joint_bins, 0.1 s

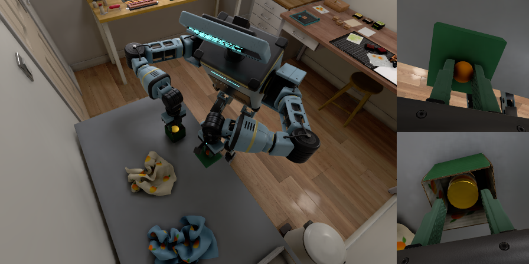R joints 128 30 -96 113 -87 85 6, 452 -94 79, 1 0 -100, -97 24 -1, 47. L joints 134 36 -93 106 100 -92 55, 489 145 144, 0 0 -100, -26 -97 0, 23. Torso joints 330. Base. Camera 861 331 930, -45 -31 -84, -62 79 5

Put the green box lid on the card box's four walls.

130 128 132 127 132 132 128 108 126 128 127 128 127 129 128 28 131 128 128 128
